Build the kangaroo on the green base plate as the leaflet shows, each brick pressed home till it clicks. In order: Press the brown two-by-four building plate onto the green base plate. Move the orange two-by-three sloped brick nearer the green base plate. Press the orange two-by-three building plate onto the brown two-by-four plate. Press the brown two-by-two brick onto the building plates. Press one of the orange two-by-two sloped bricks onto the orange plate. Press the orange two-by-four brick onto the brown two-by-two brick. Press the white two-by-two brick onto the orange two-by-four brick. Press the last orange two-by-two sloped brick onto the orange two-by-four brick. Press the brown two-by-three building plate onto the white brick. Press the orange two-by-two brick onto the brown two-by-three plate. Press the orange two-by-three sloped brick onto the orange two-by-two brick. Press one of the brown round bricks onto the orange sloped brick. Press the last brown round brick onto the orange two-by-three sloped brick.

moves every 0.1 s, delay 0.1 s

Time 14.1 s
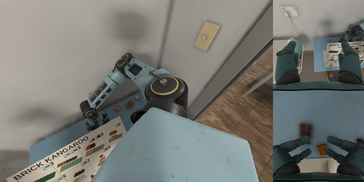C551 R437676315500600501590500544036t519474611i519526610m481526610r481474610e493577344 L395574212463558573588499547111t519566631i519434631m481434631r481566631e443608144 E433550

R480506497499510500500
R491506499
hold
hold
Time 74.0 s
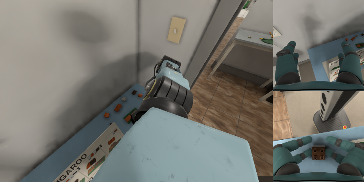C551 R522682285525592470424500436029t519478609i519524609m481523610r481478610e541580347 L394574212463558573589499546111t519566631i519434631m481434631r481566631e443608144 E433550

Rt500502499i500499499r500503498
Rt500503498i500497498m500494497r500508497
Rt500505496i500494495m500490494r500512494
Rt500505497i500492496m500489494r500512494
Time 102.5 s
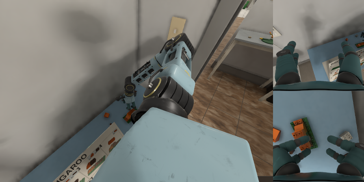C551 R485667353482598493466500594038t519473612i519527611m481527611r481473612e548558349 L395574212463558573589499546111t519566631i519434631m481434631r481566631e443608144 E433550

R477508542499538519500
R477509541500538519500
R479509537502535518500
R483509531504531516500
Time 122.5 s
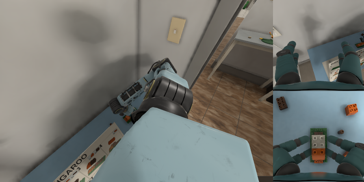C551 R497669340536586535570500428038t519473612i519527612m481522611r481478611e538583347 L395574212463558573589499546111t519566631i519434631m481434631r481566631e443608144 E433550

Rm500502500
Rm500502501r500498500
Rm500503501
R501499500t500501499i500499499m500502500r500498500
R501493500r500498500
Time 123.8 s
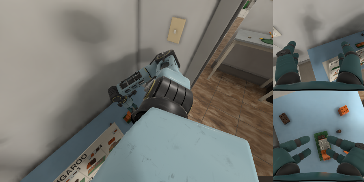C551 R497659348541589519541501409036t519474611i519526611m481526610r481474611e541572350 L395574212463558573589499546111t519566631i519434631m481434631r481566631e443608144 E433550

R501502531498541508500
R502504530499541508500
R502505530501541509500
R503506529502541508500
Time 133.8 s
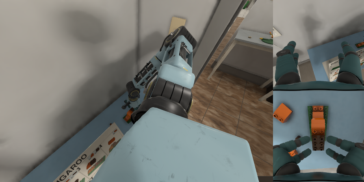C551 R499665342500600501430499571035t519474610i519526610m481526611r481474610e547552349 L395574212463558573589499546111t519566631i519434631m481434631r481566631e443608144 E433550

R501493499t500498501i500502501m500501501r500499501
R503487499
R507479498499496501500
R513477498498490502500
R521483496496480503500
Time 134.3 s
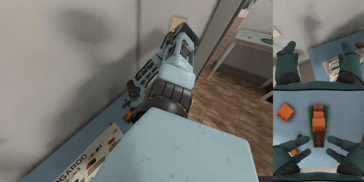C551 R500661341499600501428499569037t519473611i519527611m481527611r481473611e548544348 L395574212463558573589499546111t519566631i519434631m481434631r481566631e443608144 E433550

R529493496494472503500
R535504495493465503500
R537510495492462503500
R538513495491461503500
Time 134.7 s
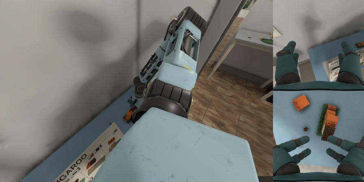C551 R510659340497600493409500541038t519473611i519527611m481527612r481473611e546535346 L395574212463558573589499546111t519566631i519434631m481434631r481566631e443608144 E433550

R538514496490460502500
R537514496491460501500
R537514495491460499500
R536514494491460498500
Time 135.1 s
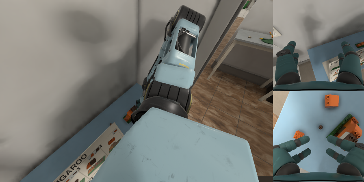C551 R523664338500598481400499495038t519473611i519527611m481527612r481473611e546537347 L394574212463558573589499546111t519566631i519434631m481434631r481566631e443608144 E433550

R535514494491459497500
R535514494491459495500
R534514494492460494500
R531513495493463494500
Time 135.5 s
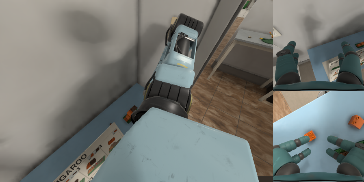C551 R535669336515595474414500449038t519473611i519527611m481527612r481473611e547543348 L394574212463558573589499546111t519566631i519434631m481434631r481566631e443608144 E433550

R525512496495468494500
R518511497496476495500
R510509498498484497500
R505506499499491498500
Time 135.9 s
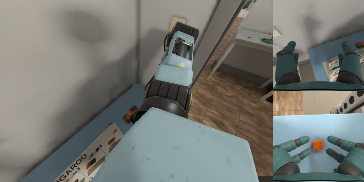C551 R544673335530592476438499422038t519473611i519527611m481527612r481473611e547549349 L394574212463558573589499546111t519566631i519434631m481434631r481566631e443608144 E433550

hold
R501500499
hold
hold
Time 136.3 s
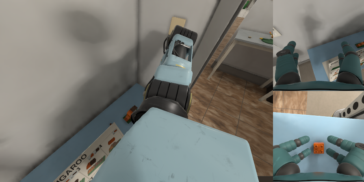C551 R544674335532592477442500418038t519473611i519527611m481527612r481473611e547550349 L394574212463558573589499546111t519566631i519434631m481434631r481566631e443608144 E433550

R501504499
R501510499
R501515499
R500517499
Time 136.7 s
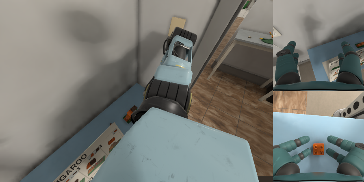C551 R545677335532592477442500418038t519473611i519527611m481527612r481473611e547553349 L394574212463558573589499546111t519566631i519434631m481434631r481566631e443608144 E433550

R500515500
R500511500
R501506499
hold
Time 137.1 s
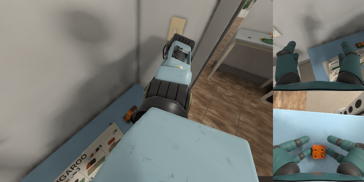C551 R545682335532592477442500418038t519473611i519527611m481527612r481473611e547557349 L394574212463558573589499546111t519566631i519434631m481434631r481566631e443608144 E433550

hold
R500500499
hold
Rt500503498i500497498m500497498r500503498
Rm500492498
Rt500503498i500497498m500498498r500503498
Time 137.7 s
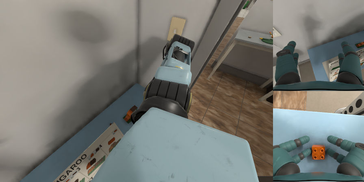C551 R544682335532592477442500418035t519475610i519526610m481526611r481474610e547558349 L394574212463558573589499546111t519566631i519434631m481434631r481566631e443608144 E433550

R501499500t500504500i500496499m500498499r500503499
Rt500505500i500496500m500497499r500504500
Rt500500499i500499500m500499499r500501500
Rt500501498i500496497m500494497r500505497
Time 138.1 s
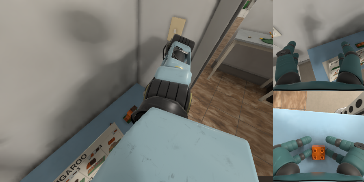C551 R545682335532592477442500418026t519479609i519522609m481522610r481477610e547557349 L394574212463558573589499546111t519566631i519434631m481434631r481566631e443608144 E433550

Rt500504497i500492495m500490494r500509494
Rt500507496i500488493m500486492r500513492
Rt500506496i500490494m500487492r500513492
Rt500503497i500496497m500488493r500512493
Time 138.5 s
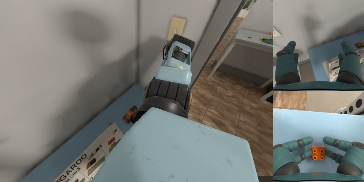C551 R545682335532592477442500418014t519483607i519513604m481520608r481478608e547557349 L394574212463558573589499546111t519566631i519434631m481434631r481566631e443608144 E433550

R500500499t500497503i500508506m500499501r500503501
Rt500497502i500509507
Rr500504501
Rm500497499r500505499
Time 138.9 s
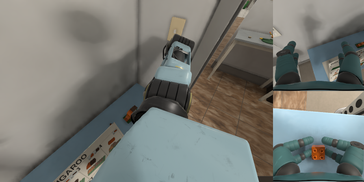C551 R545682335532592477442500418020t519481609i519517608m481522610r481478610e547557349 L394574212463558573589499546111t519566631i519434631m481434631r481566631e443608144 E433550

Rm500496499r500505499
R500499499r500506498
R500494499m500495498
R499487499r500506497
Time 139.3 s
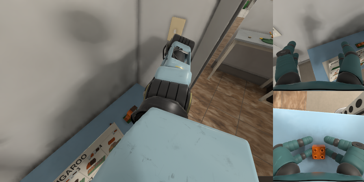C551 R544681335532592477442500418022t519481609i519519609m481522611r481479611e547557349 L394574212463558573589499546111t519566631i519434631m481434631r481566631e443608144 E433550

R494476501500495500500m500494497r500506497
R487467502500489500500m500493496
R477463504500479500500r500507496
R469464505500470500500m500492496
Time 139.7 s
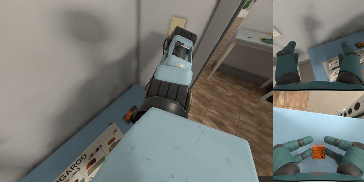C551 R540671336534592481452500412022t519481609i519519609m481522610r481479611e546548349 L394574212463558573589499547111t519566631i519434631m481434631r481566631e443608144 E433550

R463469507500463500500m500492496
R461474507500461500500m500492495r500507495
R461479508500460500500m500491495
R461482507500460500500r500508495
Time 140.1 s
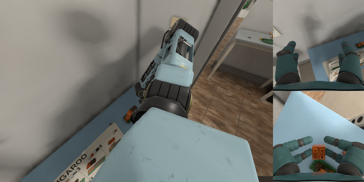C551 R527662339539592498495500400023t519481609i519519609m481522610r481479610e545546349 L395574212463558573589499547111t519566631i519434631m481434631r481566631e443608144 E433550

R461485507500461500500m500491495
R461487507501461500500
R461490508501461500500m500490494r500509495
R463494507501463500500
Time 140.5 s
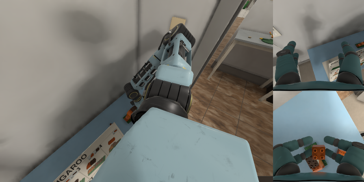C551 R513657342535592516542500409023t519481609i519519609m481521610r481479610e545552350 L395574212463558573589499547111t519566631i519434631m481434631r481566631e443608144 E433550

R467500506501468500500m500489494
R473506505500475500500r500510494
R482511504500485500500m500489494
R490513502
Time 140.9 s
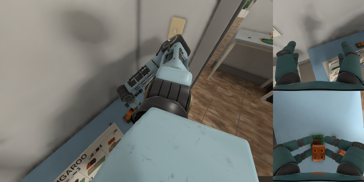C551 R503658344529592526568499427023t519481609i519519609m481521610r481479610e545561350 L395574212463558573589499546111t519566631i519434631m481434631r481566631e443608144 E433550

R496510500r500511494
Rm500488493
Rr500511493
hold
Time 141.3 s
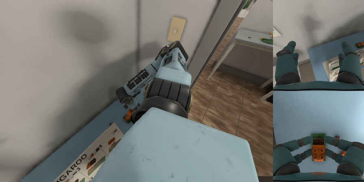C551 R502661345528592527569500428023t519481609i519519609m481521610r481479610e545565350 L395574212463558573589499546111t519566631i519434631m481434631r481566631e443608144 E433550

Rm500487493r500512493
hold
R500501499501499500500
R500503499502499500500m500487492
R500504499r500513492
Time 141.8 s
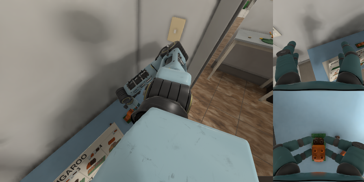C551 R502661344528592528570500429023t519481609i519519609m481521610r481479610e545566349 L395574212463558573589499546111t519566631i519434631m481434631r481566631e443608144 E433550

R500504500m500486492
R500505500
R501506500r500513492
R501508500
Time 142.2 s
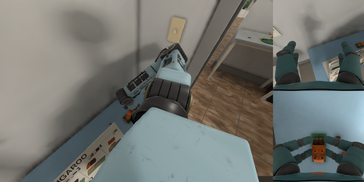C551 R501662345528592529570501429023t519481609i519519609m481521609r481479609e545568350 L394574212463558573589499546111t519566631i519434631m481434631r481566631e443608144 E433550

R501509501r500514492
Rm500485492
R501506500
hold
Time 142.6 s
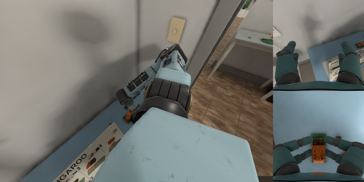C551 R501664345527592528570501429023t519481609i519519609m481520608r481479608e545568350 L394574212463558573589499546111t519566631i519434631m481434631r481566631e442608145 E433550

Rr500515493
Rm500485493
Rt500494501i500506500m500490495r500510495
R501502500t500492503i500508502m500493498r500508498
R501500500500500500500m500494499r500507499
R501499500i500504502m500495500r500506500
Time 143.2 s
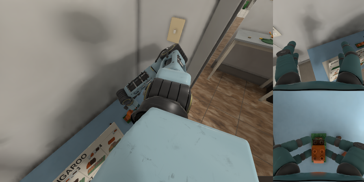C551 R501663345527592528570501429034t519475611i519525610m481521608r481479609e545567350 L394574212463558573589499546111t519566631i519434631m481434631r481566631e442608144 E433550

Rm500496500r500505500
R501501499m500496500r500504500
Rm500497500r500503500
Rm500498500r500502500
